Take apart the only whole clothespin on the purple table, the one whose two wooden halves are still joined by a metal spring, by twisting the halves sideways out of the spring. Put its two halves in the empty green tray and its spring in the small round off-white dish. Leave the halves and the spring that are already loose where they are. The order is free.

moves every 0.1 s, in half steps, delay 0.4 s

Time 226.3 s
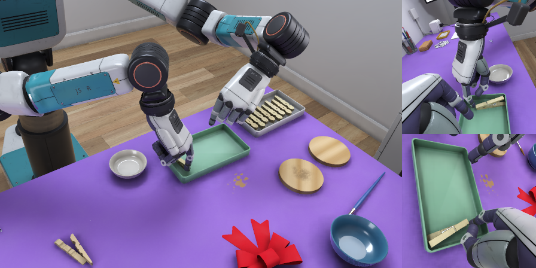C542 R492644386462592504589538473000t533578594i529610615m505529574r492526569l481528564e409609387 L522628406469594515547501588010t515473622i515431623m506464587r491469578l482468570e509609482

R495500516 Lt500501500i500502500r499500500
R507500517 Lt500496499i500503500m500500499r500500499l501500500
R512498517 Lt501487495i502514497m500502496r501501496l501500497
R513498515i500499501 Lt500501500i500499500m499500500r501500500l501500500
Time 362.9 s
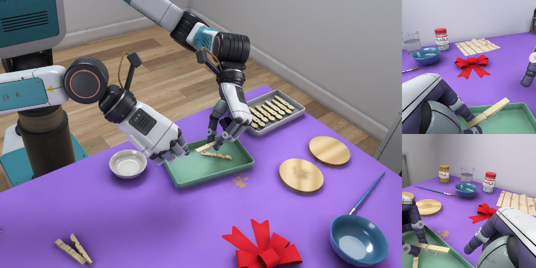C542 R504631383540583538573496432010t515526622i516566623m506536587r492531578l482532571e383602368 L522640397457582462435502576000t517460621i516441622m507468570r492471564l483469556e504629509

Rm500500501
hold
R500500500500498500500
R504508502505494494500
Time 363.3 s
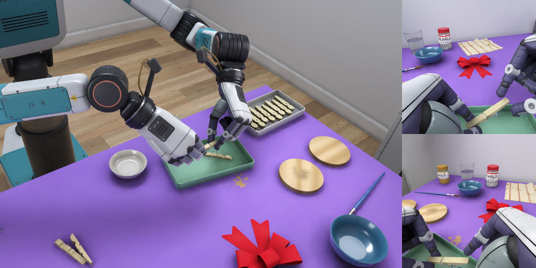C542 R511633386545577544569502427007t515529621i515565623m506536586r491531578l482532570e391606373 L522640398457582461434501575000t517460621i516441622m507468570r492471564l483469556e503629509

R509516507507490489500
R511520507509488487500
R511518507509488487500
R507516507509490489500
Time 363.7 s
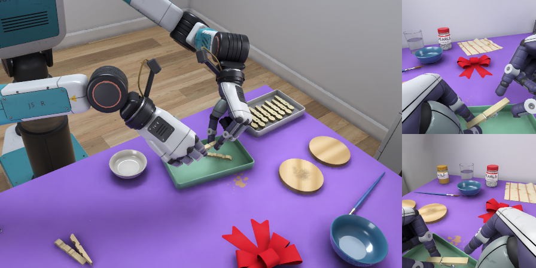C542 R511634386545577545569501428008t515528622i515567623m506536587r491531578l482532570e390606373 L522640398457582461434501575000t517460621i516441622m507468570r492471564l483469556e503629509

R506510505507494493500
hold
R500500502
hold
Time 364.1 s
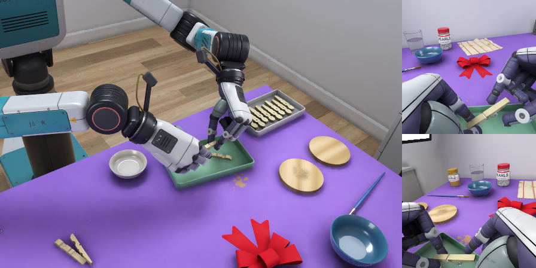C542 R514638388548569554575499434008t515528622i515567623m506536587r491531578l482532570e390611374 L522640398457582461434501575000t517460621i516441622m507468570r492471564l483469556e504629509

hold
R502500500t500503500i500497500
R502500502t500506500i501494499
Lt501486495
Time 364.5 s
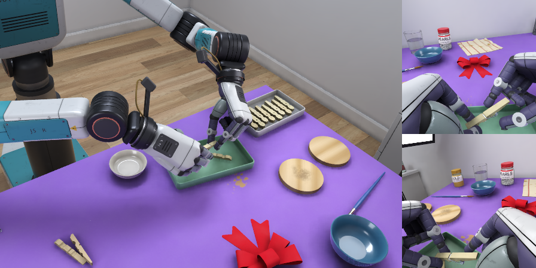C542 R514639388548567556576499435008t515528622i515567623m506536587r491531578l482532570e390613375 L522640398457582461434501575000t517460621i516441622m507468570r492471564l483469556e504629509

R500498502t500505500
Rt500504500i500502500
Rt500504500
Rt500505500i499503501
Rt500500499i499503501
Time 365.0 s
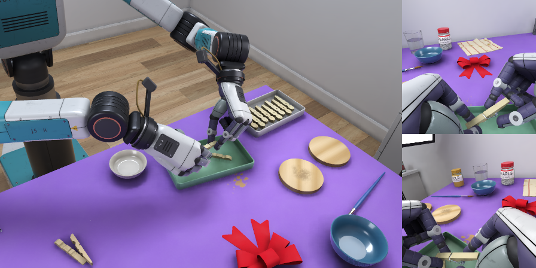C542 R515639389548567556576499435003t515532622i516563622m506536587r491531578l482532570e390613375 L522640398457582461434501575000t517460621i516441622m507468570r492471564l483469556e504629509

Ri500501500
Rt500499500i500498500
hold
Rt500499500i500499500
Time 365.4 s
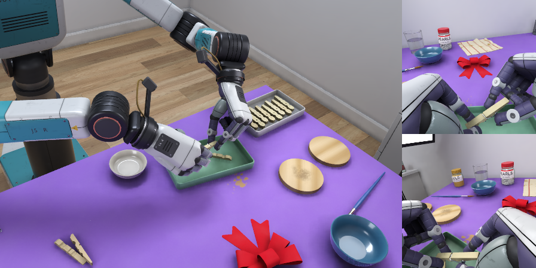C542 R515639389548567556576499435000t515537622i516564622m506536587r491531578l482532570e390613375 L522640398457582461434501575000t516460622i516441622m507468570r492471564l483469556e504629509

Ri500498500
Ri501496499
Ri501495499
hold
